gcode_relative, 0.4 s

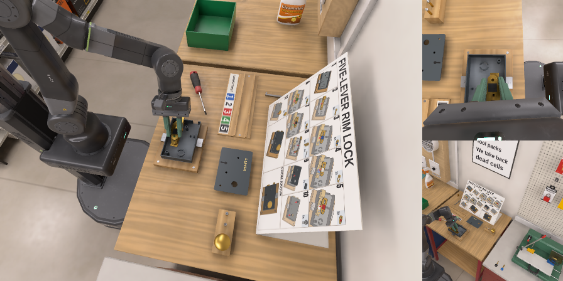R 462 -25 969, 5 -45 -89, -100 -10 -1, 26. Base. Camera 681 -398 1672, -12 46 -88, 98 18 -4

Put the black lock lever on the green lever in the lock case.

G91 G1 X-2.8 Y-3.0 Z-3.9 A-0.1 B0.3 C-1.1 S21.3
